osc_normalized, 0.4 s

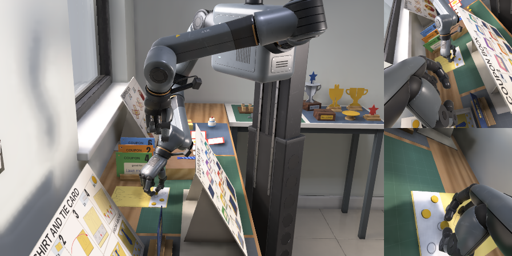R 408 -84 14, -1 -1 -100, 98 19 -1, 4, tips 17 30 109, 25 56 109, 6 44 65, -13 42 58. L 540 205 333, 8 19 -98, 37 91 21, 10, tips 17 -28 107, 26 -65 109, 6 -44 74, -13 -40 67. Base. Camera 1070 1074 717, -55 -77 -32, -82 58 1

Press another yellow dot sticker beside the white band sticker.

[0.002, 0.002, -0.081, 0.000, 0.000, 0.000, 0.95, -0.005, -0.031, 0.011, 0.000, 0.025, 0.008, 0.000, 0.000, 0.000, 0.000, 0.000, 0.000, 0.000, 0.000, 0.000, 0.000, 0.000, 0.000, 0.78, 0.000, 0.000, 0.000, 0.000, 0.000, 0.000, 0.000, 0.000, 0.000, 0.000, 0.000, 0.000, 0.000, 0.000, 0.000]
